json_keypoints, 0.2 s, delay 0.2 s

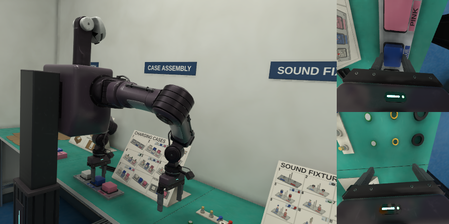R 247 -381 83, 0 0 -100, -100 -2 0, 110. L 213 78 41, 1 0 -100, -100 0 -1, 49. Base. Camera -442 -917 550, 76 64 -12, 65 -75 8
{"right": {"points": [247.5, -380.9, 203.2, 312.0, -379.7, 83.0, 182.0, -381.9, 83.5]}, "left": {"points": [212.6, 77.9, 161.2, 178.8, 78.0, 41.0, 247.7, 77.7, 41.3]}, "base": [0.0, 0.0, 0.000]}

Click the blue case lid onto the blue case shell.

{"right": {"points": [247.6, -380.8, 203.1, 312.0, -379.6, 82.8, 182.0, -381.9, 83.5]}, "left": {"points": [213.6, 78.2, 171.5, 182.5, 78.4, 51.6, 243.6, 78.2, 51.4]}, "base": [0.0, 0.2, 0.000]}
